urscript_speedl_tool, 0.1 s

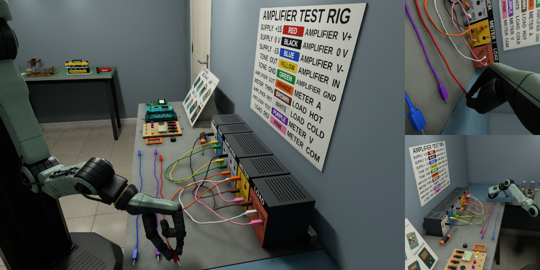R -65 521 420, 33 78 -53, 90 -10 42, 0, tips 17 43 148, 22 68 150, 8 53 76, -14 51 68. Base. Camera 576, 0 44 90, 100 -1 0

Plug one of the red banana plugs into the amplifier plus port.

speedl(in_tool([-0.038, 0.055, -0.098, -0.36, -0.02, -0.58]), a=5)
rq_move(255)
set_thumb([0.010, 0.017, -0.009])
set_index([0.006, -0.010, 0.000])
set_middle([0.000, 0.000, 0.000])
set_ring([0.000, 0.000, 0.000])
set_base([0.000, 0.000, 0.00])
